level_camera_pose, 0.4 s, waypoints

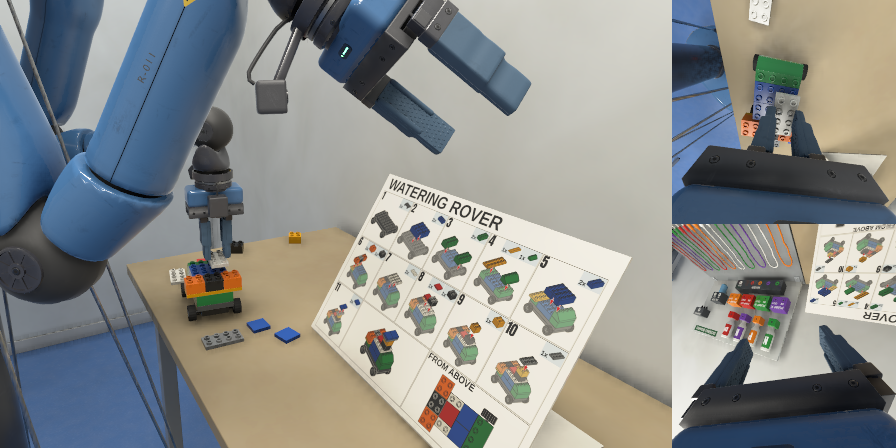R 107 39 400, 81 58 -3, -27 44 86, 94. L -210 340 837, 0 100 0, 92 0 40, 25. Base. Camera 449, 1 32 95, 100 -3 0
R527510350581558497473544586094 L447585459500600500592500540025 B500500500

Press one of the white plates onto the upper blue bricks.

L447587460500600500592500540000
